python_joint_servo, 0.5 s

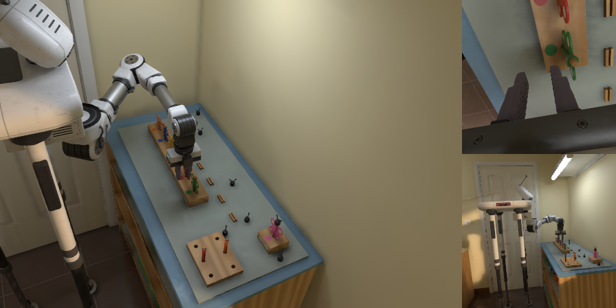R joints -51 103 82 138 76 85 4, 540 -109 144, 0 0 -100, 100 -2 0, 28. Torso joints 620. Base. Camera 155 -1020 1117, 40 64 -66, 88 -46 9
arm.servo_j([-0.884, 1.806, 1.438, 2.403, 1.318, 1.485, 0.065])
arm.gripper.move(0.028)
torso.move(0.620)
base.move(0.000, 0.000, 0.000)

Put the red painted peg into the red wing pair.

arm.servo_j([-0.434, 1.859, 1.515, 2.249, 1.314, 1.434, -0.225])
